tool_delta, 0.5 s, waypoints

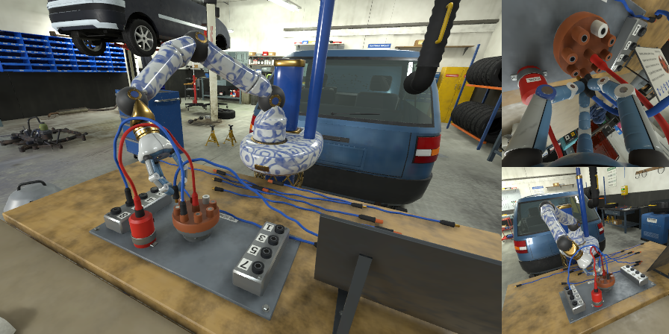R -188 284 505, 46 79 -39, 57 -61 -55, 9, tips 0 -10 144, 13 5 145, -12 5 145. Base. Camera 432, 1 39 92, 100 -3 0

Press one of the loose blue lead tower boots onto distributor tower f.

R499498506503506505491t501501499i479499489m518494490 B500500500
